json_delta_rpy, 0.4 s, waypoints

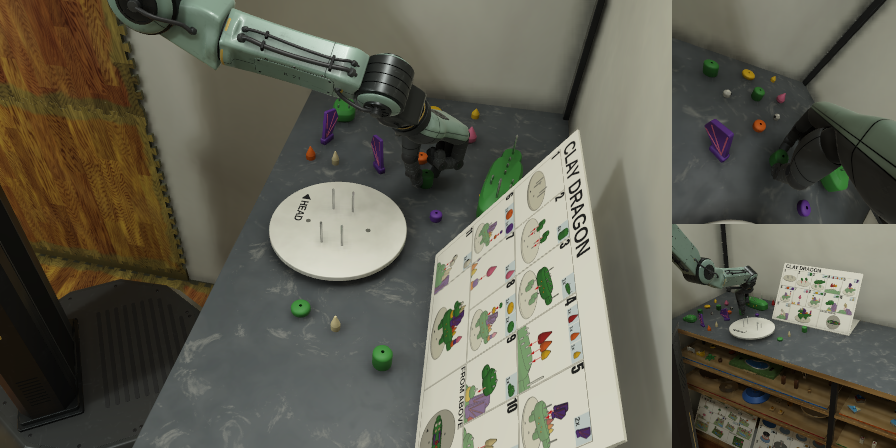R 682 -257 32, 0 0 -100, 97 26 0, 9, tips 19 36 148, 21 77 150, 8 52 85, -13 49 75. Base. Camera 251 -992 715, 24 68 -69, 94 -34 -1

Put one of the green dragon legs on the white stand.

{"arm": {"position": {"x": -24.5, "y": -6.3, "z": 43.2}, "grip": 0.00, "thumb": {"thumb_x": 1.4, "thumb_y": 14.2, "thumb_z": -3.7}, "index": {"index_x": 2.0, "index_y": -13.8, "index_z": -4.1}, "middle": {"middle_x": 0.0, "middle_y": 0.1, "middle_z": -5.5}, "ring": {"ring_x": 0.0, "ring_y": 1.0, "ring_z": -4.3}}, "base": {"forward": 0.0, "left": 0.0, "turn_left": 0.1}}
